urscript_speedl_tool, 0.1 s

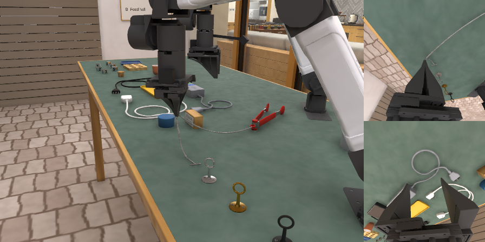R 123 206 1067, 1 100 0, -19 0 -98, 75. L -9 223 679, 1 100 -2, 97 -1 -23, 0. Camera 320, 0 34 94, 100 -1 0

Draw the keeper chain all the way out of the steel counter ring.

speedl(in_tool([0.000, 0.000, 0.000, 0.00, 0.00, 0.00]), a=5) # right
rq_move(0) # right
speedl(in_tool([0.008, -0.013, -0.006, -0.04, 0.04, -0.02]), a=5) # left
rq_move(255) # left
